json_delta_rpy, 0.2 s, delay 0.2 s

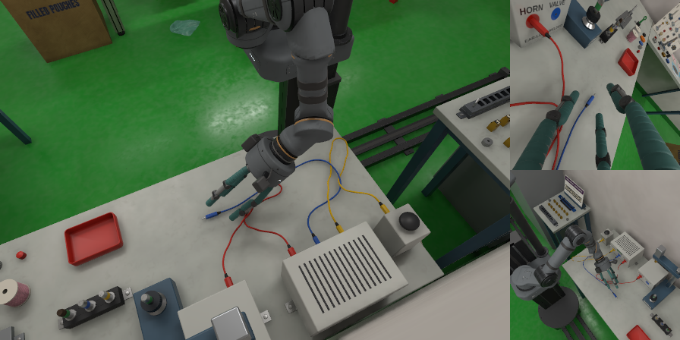R 384 436 95, 73 -4 -68, 68 -3 74, 66. Base. Camera 425 791 815, -18 -49 -86, -92 40 -4

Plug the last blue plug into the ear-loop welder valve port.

{"arm": {"position": {"x": 9.6, "y": -11.1, "z": -24.6}, "rotation": {"roll": -0.1, "pitch": -0.1, "yaw": -0.4}, "grip": 0.20}}
